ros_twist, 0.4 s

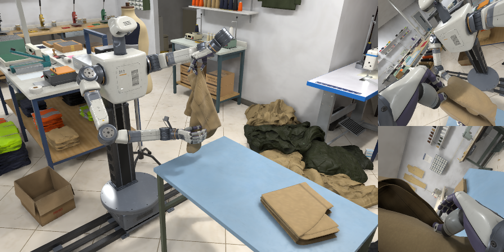R 580 172 949, 40 90 21, 91 -40 0, 35, tips 15 22 124, 21 72 125, 4 72 125, -13 73 121, -27 75 109. L 505 189 1252, -9 -10 -99, 67 73 -14, 0, tips 16 -33 123, 21 -47 125, 3 -44 124, -12 -47 122, -28 -88 110. Base. Camera 1645 -830 1725, -68 57 -46, 65 76 0

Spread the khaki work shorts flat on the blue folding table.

right_twist: {linear: {x: 0.000, y: 0.000, z: 0.000}, angular: {x: 0.00, y: 0.00, z: 0.00}}
right_gripper: {position: 0.035}
right_thumb: {thumb_x: 0.000, thumb_y: 0.000, thumb_z: 0.000}
right_index: {index_x: 0.000, index_y: 0.000, index_z: 0.000}
right_middle: {middle_x: 0.000, middle_y: 0.000, middle_z: 0.000}
right_ring: {ring_x: 0.000, ring_y: 0.000, ring_z: 0.000}
right_little: {little_x: 0.000, little_y: 0.000, little_z: 0.000}
left_twist: {linear: {x: 0.000, y: 0.000, z: 0.000}, angular: {x: 0.00, y: 0.00, z: 0.00}}
left_gripper: {position: 0.000}
left_thumb: {thumb_x: 0.000, thumb_y: 0.000, thumb_z: 0.000}
left_index: {index_x: 0.000, index_y: 0.000, index_z: 0.000}
left_middle: {middle_x: 0.000, middle_y: 0.000, middle_z: 0.000}
left_ring: {ring_x: 0.000, ring_y: 0.000, ring_z: 0.000}
left_little: {little_x: 0.000, little_y: 0.000, little_z: 0.000}
cmd_vel: {linear: {x: 0.000, y: 0.000}, angular: {z: 0.000}}
